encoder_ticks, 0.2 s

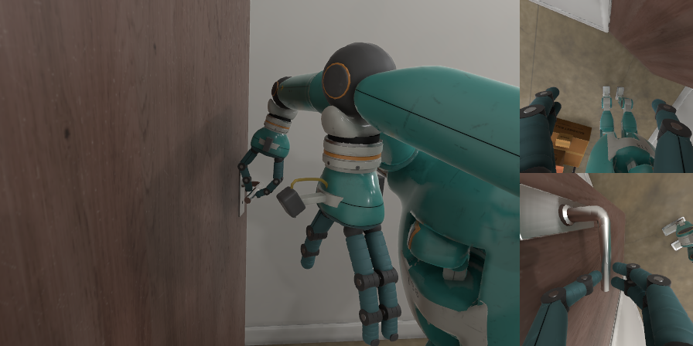R joints 150 -9 103 139 77 81 -63, 352 -364 1036, 27 -10 -96, -77 57 -28, 13, tips 0 -15 144, 12 17 147, -12 14 146. L joints 122 62 -65 105 -67 103 -15, 440 122 1078, 0 0 -100, 0 -100 0, 126, tips 0 75 145, 12 -74 147, -12 -74 147. Torso joints 416. Camera 679 453 1330, -37 -89 -28, -93 38 2
3759,1940,3222,3630,2918,2968,1337,13,0,-15,144,12,17,147,-12,14,146,3441,2757,1304,3244,1282,3222,1873,126,0,75,145,12,-74,147,-12,-74,147,416

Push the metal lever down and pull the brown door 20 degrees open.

3776,1939,3200,3624,2885,2980,1345,31,0,-28,145,12,28,147,-12,27,146,3441,2757,1304,3245,1282,3222,1873,126,0,75,145,12,-74,147,-12,-74,147,416
